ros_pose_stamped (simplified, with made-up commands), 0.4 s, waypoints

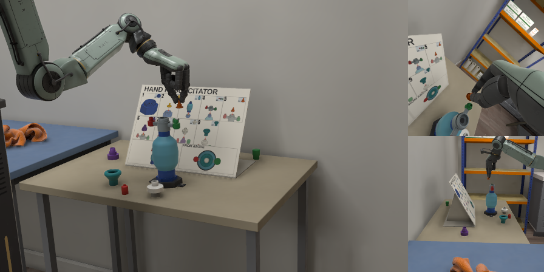R 509 -245 1039, 2 -10 -99, 9 -99 10, 0, tips 20 48 148, 22 66 150, 8 54 76, -14 51 68. Base. Camera -890 -992 1328, 87 42 -25, 42 -91 -4
pose: {position: {x: 0.5090, y: -0.2446, z: 1.0394}, orientation: {x: 0.997, y: 0.047, z: 0.005, w: 0.052}}
gripper: {position: 0.0000}
thumb: {thumb_x: 0.0195, thumb_y: 0.0483, thumb_z: 0.1479}
index: {index_x: 0.0220, index_y: 0.0655, index_z: 0.1500}
middle: {middle_x: 0.0080, middle_y: 0.0541, middle_z: 0.0758}
ring: {ring_x: -0.0138, ring_y: 0.0513, ring_z: 0.0678}
base: {forward: 0.0000, left: 0.0000, turn_left: 0.000}

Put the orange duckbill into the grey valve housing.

pose: {position: {x: 0.4866, y: -0.2018, z: 1.0300}, orientation: {x: 0.996, y: -0.071, z: -0.003, w: 0.050}}
thumb: {thumb_x: 0.0205, thumb_y: 0.0568, thumb_z: 0.1452}
index: {index_x: 0.0231, index_y: 0.0573, index_z: 0.1472}
middle: {middle_x: 0.0080, middle_y: 0.0532, middle_z: 0.0761}
ring: {ring_x: -0.0141, ring_y: 0.0505, ring_z: 0.0685}
